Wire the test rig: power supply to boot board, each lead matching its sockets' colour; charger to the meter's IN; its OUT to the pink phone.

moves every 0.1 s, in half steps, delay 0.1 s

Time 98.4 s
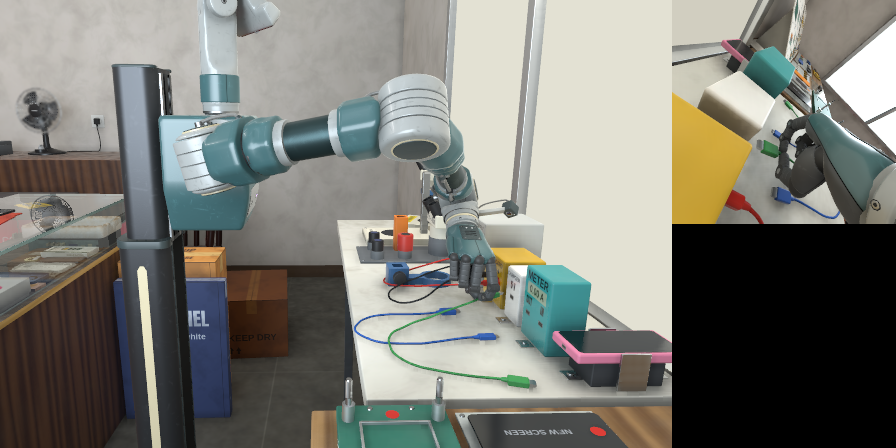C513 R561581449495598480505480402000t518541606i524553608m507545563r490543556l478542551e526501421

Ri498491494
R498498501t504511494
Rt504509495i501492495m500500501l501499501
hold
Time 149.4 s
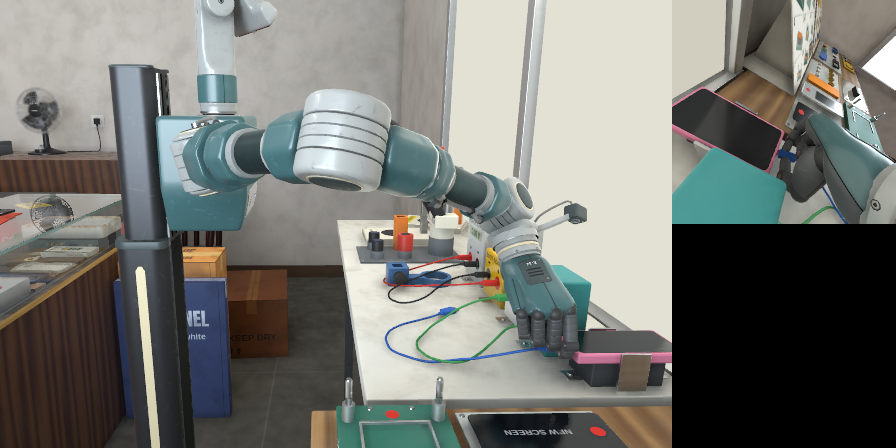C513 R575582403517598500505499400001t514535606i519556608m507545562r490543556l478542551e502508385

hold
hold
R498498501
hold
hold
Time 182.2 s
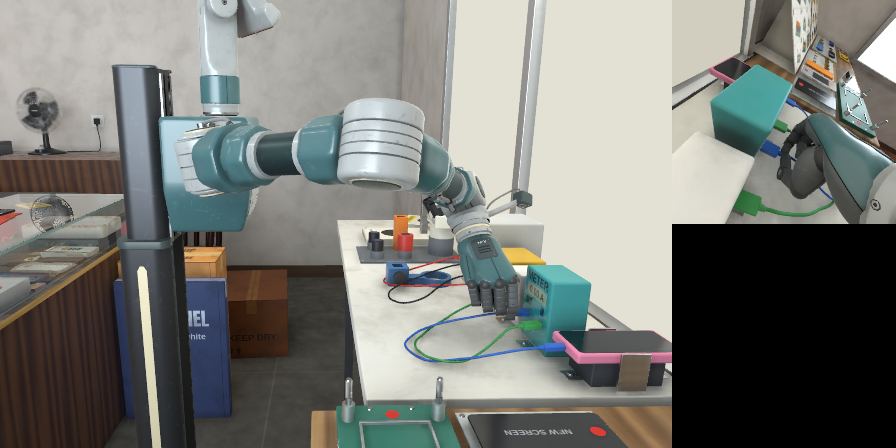C513 R568582433520598500503499400000t516540605i519550607m507545563r490543555l478542551e512509395

Rt504514492i503487491m500500501r500500501l500500501
Rt503506496i501496495m500498503r500498504
Rt502496500i499506499m500499506r500497508l501498505
Rt502493501i499510500m500500510r500498505l501497507
R496498502t502493502i499510501
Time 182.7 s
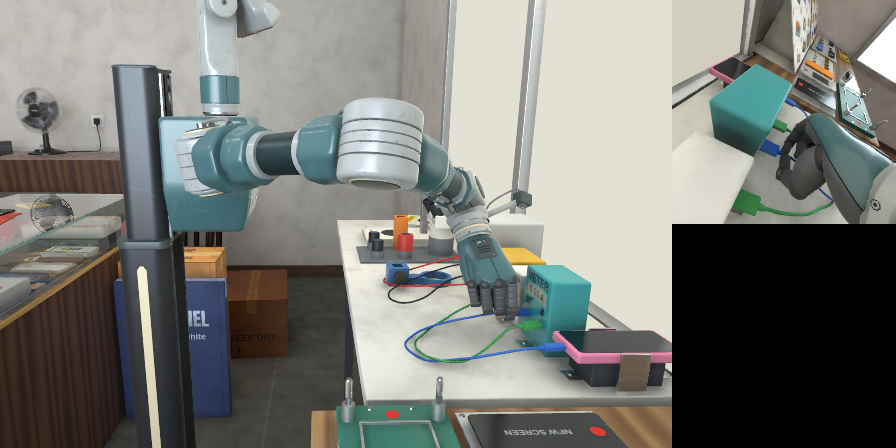C513 R567582433520598500503499400000t517537605i519556607m507543569r490540562l479540555e512509395

Rt500495501r500500502l500499504
Rt500498501i500502501
Ri500499500r500500502
Rt500501500r500500502
Rr500500502
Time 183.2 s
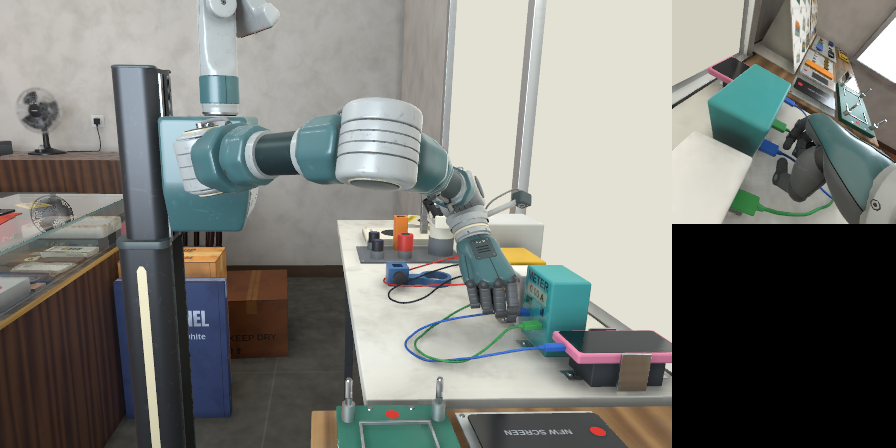C513 R567582433520598500503499400004t518533607i518561608m507544574r490540565l478539559e512509395

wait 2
R492482501t499494500i499506500
R485464500t499488501i498511500
R470444500500500496500t499488500i498512500
R454432500499500494500t499491500
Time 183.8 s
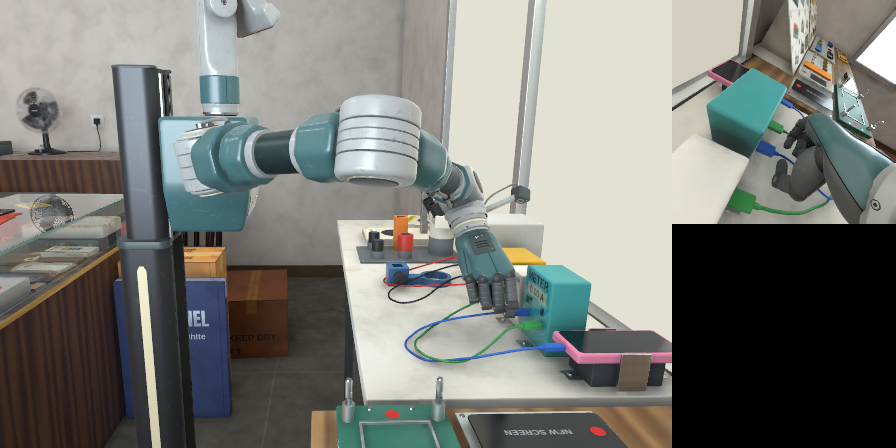C513 R566577432520598500503499400016t517526607i517569608m507544574r490540566l478539559e510506393

R441426500499500492500e463464470
R436428499500500491500e461454476
R435432500500500491500e456450474
R436434499500500491500e455450478
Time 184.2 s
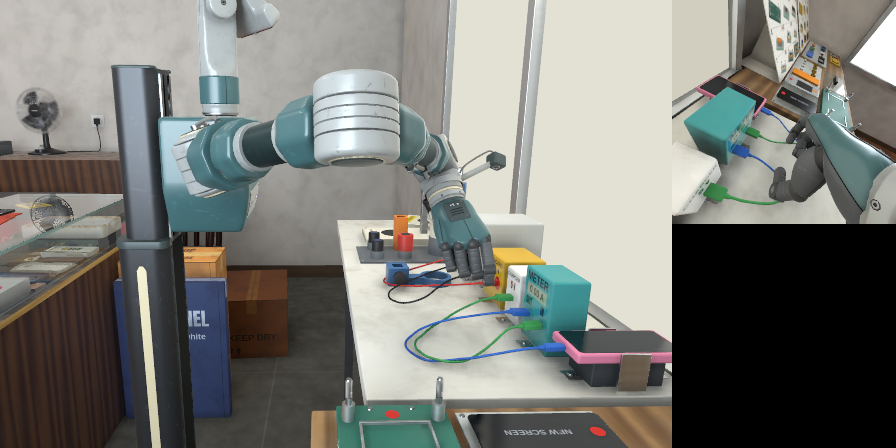C513 R553560432528596501504500400024t516519607i516574608m507544574r490540566l478539559e502498387

R445442500500500491500e460460483
R456452500499500494500e466466487
R468468501498500496500e475472493
R478478501498500496500e482480495
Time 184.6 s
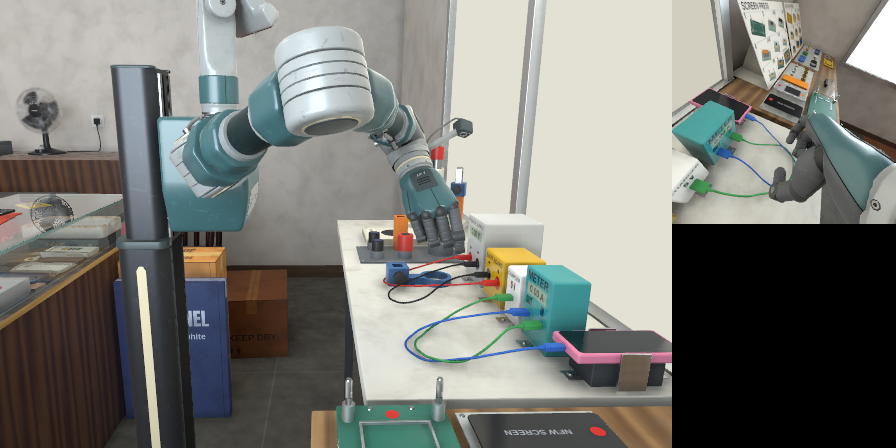C513 R544551432533595501504499400024t516519607i516574608m507544574r490540566l478539559e495490385

hold
R496496502
hold
hold
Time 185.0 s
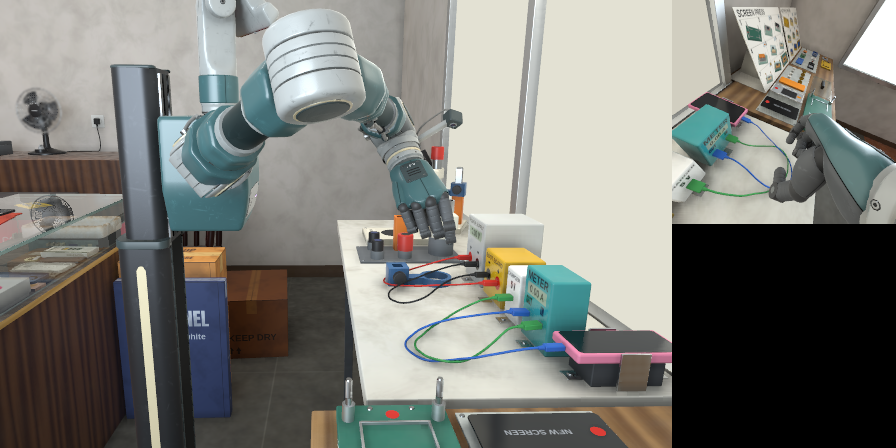C513 R542549432534594500504499400024t516519607i516574608m507544574r490540566l478539559e494488385

hold
hold
hold
hold
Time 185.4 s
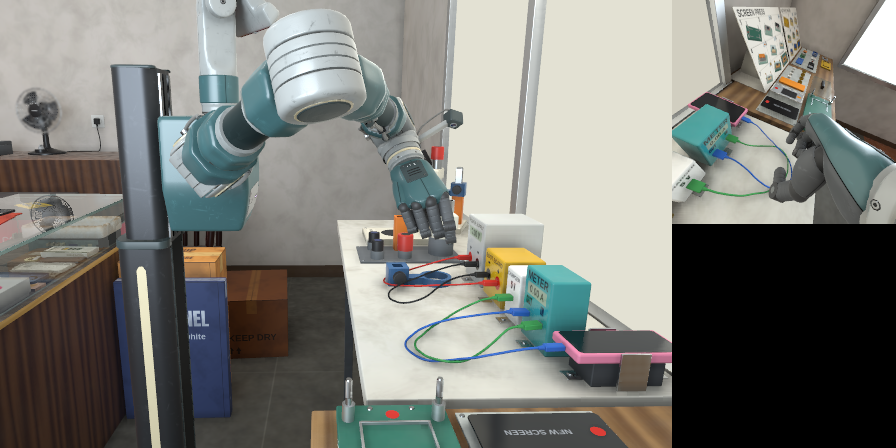C513 R542549432534594500504499400024t516519607i516574608m507544574r490540566l478539559e494488385

hold
hold
hold
hold
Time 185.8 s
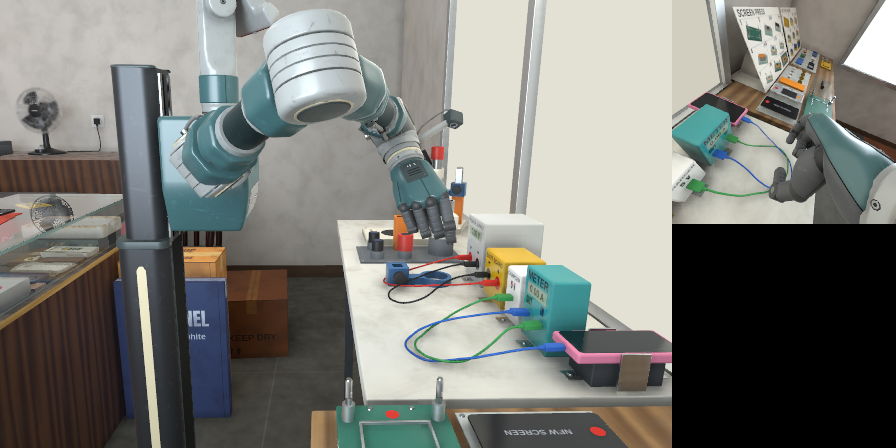C513 R542549432534594500504499400024t516519607i516574608m507544574r490540566l478539559e494488385

done
